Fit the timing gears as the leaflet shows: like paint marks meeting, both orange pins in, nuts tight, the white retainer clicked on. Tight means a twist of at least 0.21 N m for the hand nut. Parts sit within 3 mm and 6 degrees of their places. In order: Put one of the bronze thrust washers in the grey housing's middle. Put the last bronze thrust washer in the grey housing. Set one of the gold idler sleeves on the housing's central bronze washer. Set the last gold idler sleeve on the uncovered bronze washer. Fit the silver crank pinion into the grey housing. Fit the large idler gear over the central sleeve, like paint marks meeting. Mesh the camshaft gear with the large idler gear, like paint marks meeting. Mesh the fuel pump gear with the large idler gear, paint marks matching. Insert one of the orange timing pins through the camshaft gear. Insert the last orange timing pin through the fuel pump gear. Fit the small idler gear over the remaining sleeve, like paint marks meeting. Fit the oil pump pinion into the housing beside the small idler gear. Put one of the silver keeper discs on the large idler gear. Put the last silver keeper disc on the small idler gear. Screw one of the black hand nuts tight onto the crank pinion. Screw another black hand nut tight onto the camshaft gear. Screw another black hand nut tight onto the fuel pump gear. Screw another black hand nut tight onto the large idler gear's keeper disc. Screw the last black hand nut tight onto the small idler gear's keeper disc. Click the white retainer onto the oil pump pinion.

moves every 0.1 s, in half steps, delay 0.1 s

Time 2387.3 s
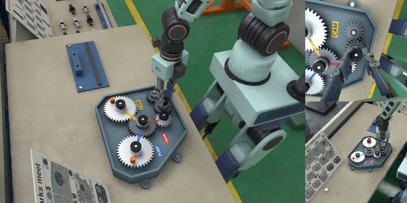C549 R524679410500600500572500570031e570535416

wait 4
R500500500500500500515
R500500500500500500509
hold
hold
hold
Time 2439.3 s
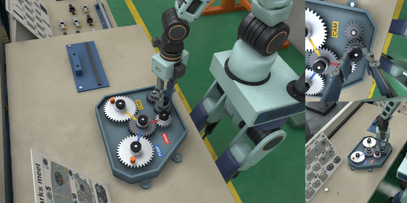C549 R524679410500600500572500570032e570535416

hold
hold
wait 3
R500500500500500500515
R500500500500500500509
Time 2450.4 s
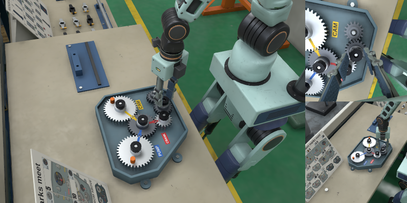C549 R524679410500600500572500570040e570535416

hold
hold
hold
hold
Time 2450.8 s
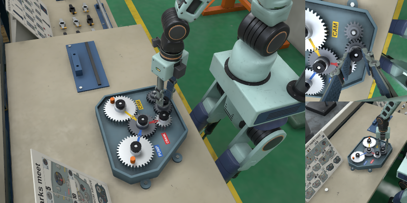C549 R524679410500600500572500570031e570535416

hold
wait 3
R500500500500500500515
R500500500500500500509
hold
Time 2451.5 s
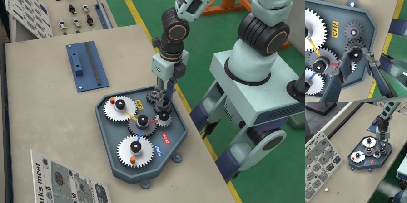C549 R524679410500600500572500570037e570535416

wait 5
R500500500500500500478
hold
hold
hold
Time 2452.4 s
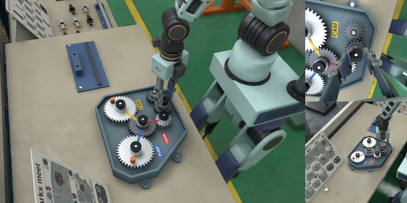C549 R524679410500600500572500570035e570535416

hold
hold
hold
hold
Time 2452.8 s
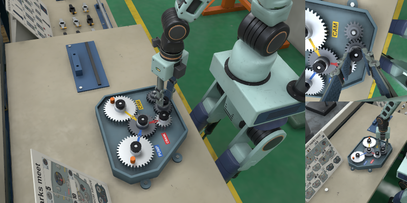C549 R524679410500600500572500570031e570535416

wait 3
R500500500500500500515
R500500500500500500509
hold
hold
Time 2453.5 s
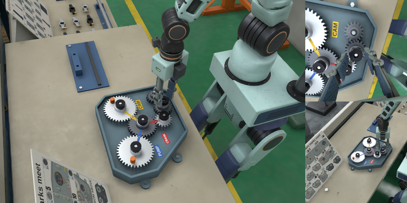C549 R524679410500600500572500570041e570535416

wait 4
R500500500500500500478
hold
hold
hold
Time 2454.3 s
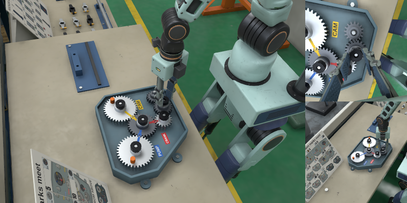C549 R524679410500600500572500570032e570535416

hold
hold
hold
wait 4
R500500500500500500515
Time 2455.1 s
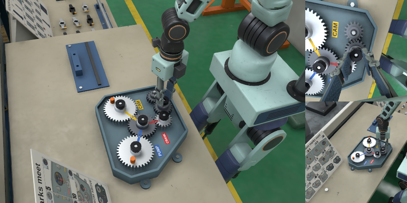C549 R524679410500600500572500570031e570535416

R500500500500500500509
hold
hold
hold
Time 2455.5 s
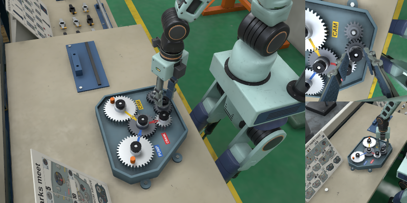C549 R524679410500600500572500570040e570535416

hold
hold
hold
R500500500500500500478
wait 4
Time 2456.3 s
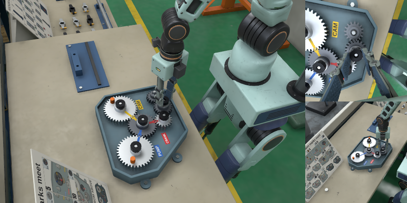C549 R524679410500600500572500570032e570535416

hold
hold
hold
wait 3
R500500500500500500514
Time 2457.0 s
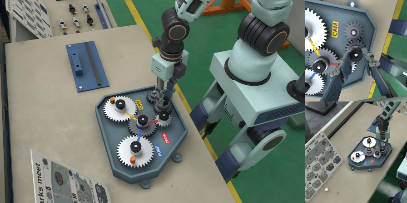C549 R524679410500600500572500570031e570535416

R500500500500500500509
hold
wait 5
R500500500500500500478
hold
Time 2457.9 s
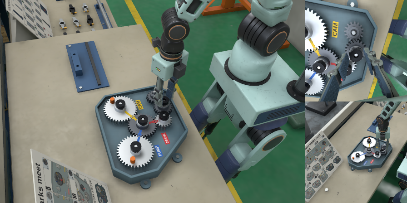C549 R524679410500600500572500570041e570535416

hold
hold
hold
hold
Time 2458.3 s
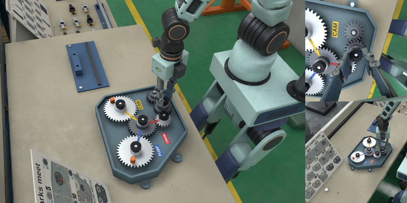C549 R524679410500600500572500570032e570535416

hold
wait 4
R500500500500500500514
R500500500500500500509
hold
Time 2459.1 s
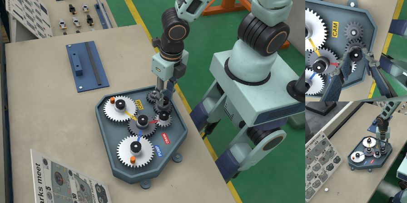C549 R524679410500600500572500570032e570535416

hold
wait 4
R500500500500500500478
hold
hold
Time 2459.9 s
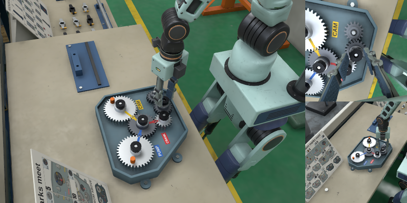C549 R524679410500600500572500570040e570535416

hold
hold
hold
hold
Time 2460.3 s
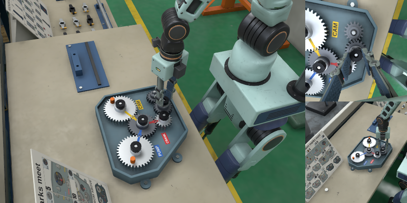C549 R524679410500600500572500570031e570535416

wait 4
R500500500500500500515
R500500500500500500509
hold
hold
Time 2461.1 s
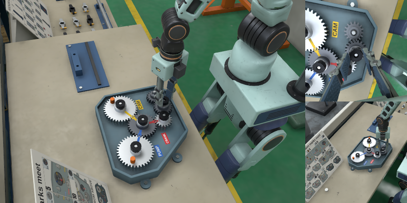C549 R524679410500600500572500570040e570535416

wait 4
R500500500500500500478
hold
hold
hold
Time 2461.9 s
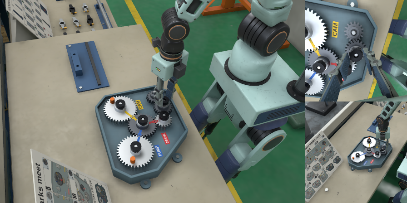C549 R524679410500600500572500570033e570535416

hold
hold
hold
hold
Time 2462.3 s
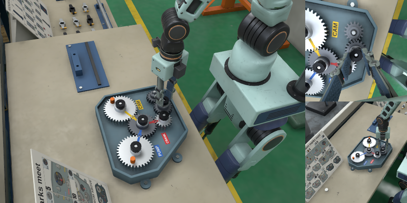C549 R524679410500600500572500570031e570535416

hold
hold
hold
R500500500500500500515
R500500500500500500509
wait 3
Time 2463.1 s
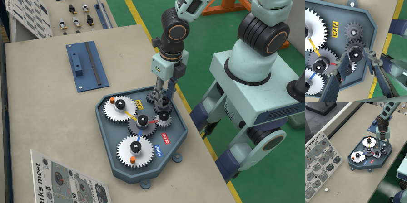C549 R524679410500600500572500570040e570535416

hold
hold
hold
R500500500500500500478
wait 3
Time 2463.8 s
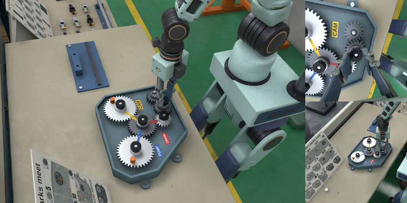C549 R524679410500600500572500570032e570535416

hold
hold
hold
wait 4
R500500500500500500515
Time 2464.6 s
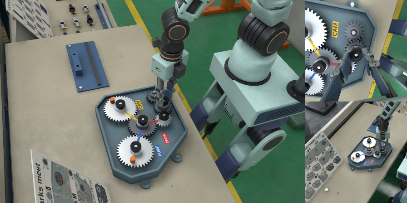C549 R524679410500600500572500570031e570535416

R500500500500500500509
hold
hold
hold
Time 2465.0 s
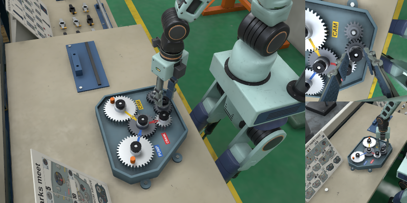C549 R524679410500600500572500570040e570535416

hold
hold
hold
R500500500500500500478
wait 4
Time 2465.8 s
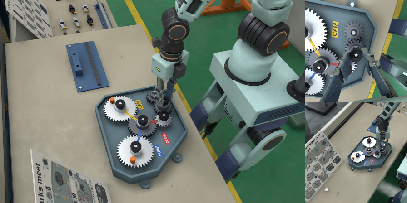C549 R524679410500600500572500570032e570535416

hold
hold
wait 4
R500500500500500500515
R500500500500500500509
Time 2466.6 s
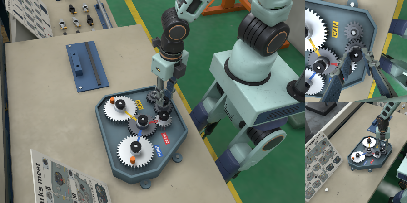C549 R524679410500600500572500570031e570535416

hold
hold
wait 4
R500500500500500500478
hold
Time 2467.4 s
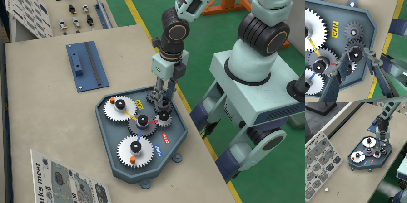C549 R524679410500600500572500570041e570535416

hold
hold
hold
hold
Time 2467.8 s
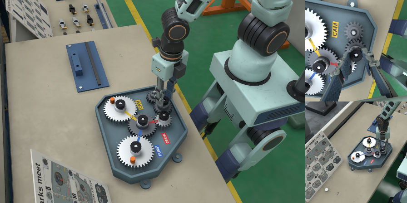C549 R524679410500600500572500570032e570535416

hold
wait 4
R500500500500500500514
R500500500500500500509
hold
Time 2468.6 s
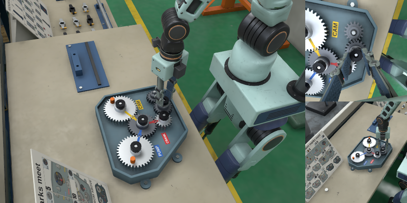C549 R524679410500600500572500570034e570535416

hold
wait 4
R500500500500500500478
hold
hold
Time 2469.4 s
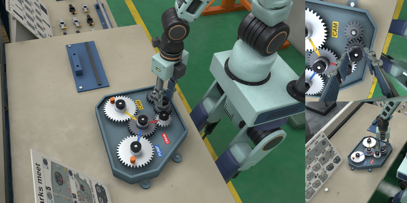C549 R524679410500600500572500570038e570535416

hold
hold
hold
hold
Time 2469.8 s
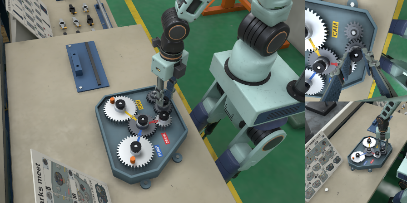C549 R524679410500600500572500570031e570535416

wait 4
R500500500500500500515
R500500500500500500509
hold
hold
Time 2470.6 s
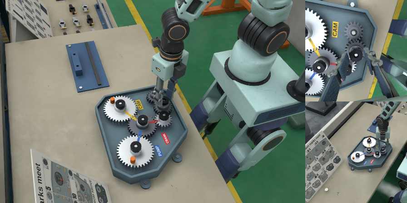C549 R524679410500600500572500570040e570535416

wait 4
R500500500500500500478
hold
hold
hold
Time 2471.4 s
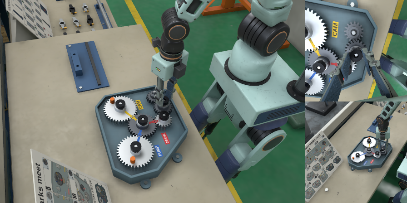C549 R524679410500600500572500570032e570535416

hold
hold
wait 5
R500500500500500500514
R500500500500500500509
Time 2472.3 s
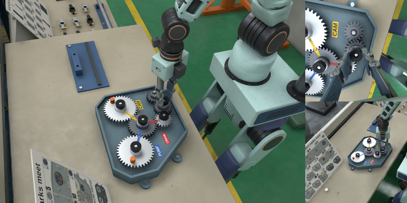C549 R524679410500600500572500570031e570535416

hold
hold
hold
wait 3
R500500500500500500478
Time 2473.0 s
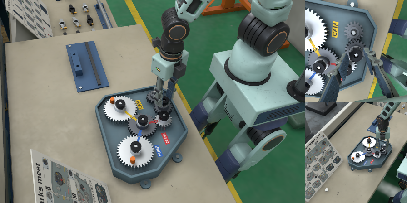C549 R524679410500600500572500570041e570535416

hold
hold
hold
hold
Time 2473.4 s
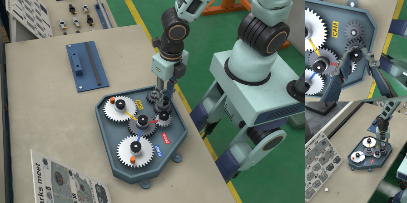C549 R524679410500600500572500570032e570535416

hold
hold
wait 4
R500500500500500500514
R500500500500500500509
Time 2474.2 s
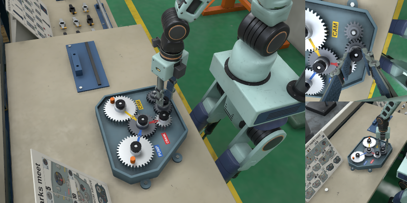C549 R524679410500600500572500570031e570535416

hold
hold
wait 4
R500500500500500500478
hold
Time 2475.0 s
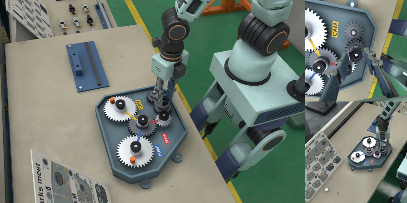C549 R524679410500600500572500570041e570535416

hold
hold
hold
hold
